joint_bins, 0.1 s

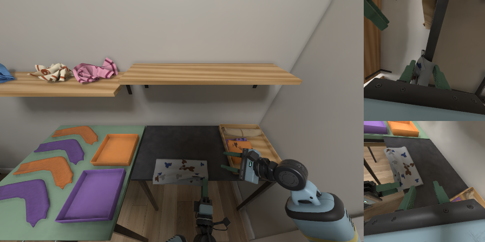R joints 21 32 -6 127 58 -65 -58, 452 -187 127, 53 64 -56, 84 -30 46, 45. L joints 31 -6 -73 67 -95 -67 18, 407 -105 -6, 99 -11 7, 7 1 -100, 45. Torso joints 438. Base. Head 0 42. Camera 180 0 596, 74 0 -67, 0 -100 0

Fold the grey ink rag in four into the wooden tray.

128 128 128 128 128 128 128 104 128 128 128 129 128 128 127 95 128 128 128 128 128 128
